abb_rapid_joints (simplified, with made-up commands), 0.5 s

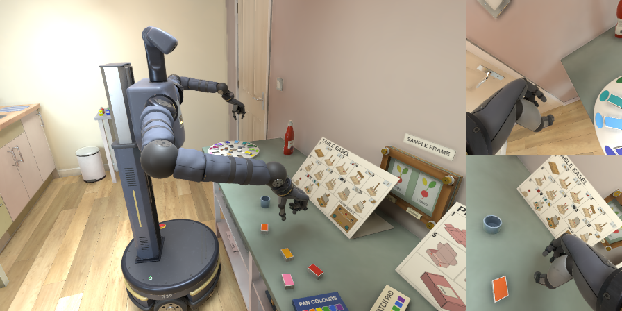R joints 63 83 -79 94 105 -41 -31, 501 -444 66, 0 0 -100, 85 53 0, 24, tips 15 20 124, 15 74 126, 6 43 74, -10 40 66, -21 39 60. L joints 72 97 -78 117 62 -56 49, 450 486 148, 0 0 -100, -95 -32 0, 19, tips 16 -23 125, 15 -70 126, 7 -43 74, -10 -40 66, -21 -39 60. Torso joints 574. Base. Camera 242 -1135 604, 9 91 -41, 99 -11 -2
T_ROB_R: MoveAbsJ [63.0,83.3,-79.0,94.2,104.9,-40.7,-31.5], v10, fine, tool0;
T_ROB_R: g_MoveTo 24.0;
T_ROB_R: Set_thumb [15.1,19.6,124.2];
T_ROB_R: Set_index [14.9,74.0,125.5];
T_ROB_R: Set_middle [6.3,43.0,74.2];
T_ROB_R: Set_ring [-9.9,40.3,65.9];
T_ROB_R: Set_little [-20.9,39.2,59.5];
T_ROB_L: MoveAbsJ [71.6,97.3,-78.2,117.3,61.7,-55.9,49.2], v10, fine, tool0;
T_ROB_L: g_MoveTo 18.9;
T_ROB_L: Set_thumb [15.6,-22.8,124.6];
T_ROB_L: Set_index [15.2,-70.2,125.6];
T_ROB_L: Set_middle [6.5,-43.3,74.1];
T_ROB_L: Set_ring [-9.8,-40.2,65.8];
T_ROB_L: Set_little [-21.4,-39.3,59.7];
Set_torso [574.0];
Set_base [0.0,0.0,0.0];

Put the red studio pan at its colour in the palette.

T_ROB_R: MoveAbsJ [66.1,79.7,-81.5,66.6,124.7,-50.6,-58.8], v300, fine, tool0;
T_ROB_R: g_MoveTo 24.4;
T_ROB_R: Set_thumb [14.9,19.6,124.1];
T_ROB_R: Set_index [14.8,73.8,125.5];
T_ROB_R: Set_middle [6.2,43.2,74.4];
T_ROB_R: Set_little [-21.4,39.2,58.9];
T_ROB_L: MoveAbsJ [71.6,97.2,-78.1,117.3,61.7,-56.0,49.2], v10, fine, tool0;
T_ROB_L: g_MoveTo 19.3;
T_ROB_L: Set_thumb [15.8,-22.7,124.7];
T_ROB_L: Set_index [15.1,-70.0,125.5];
T_ROB_L: Set_ring [-9.9,-40.2,65.7];
T_ROB_L: Set_little [-21.2,-39.3,59.7];
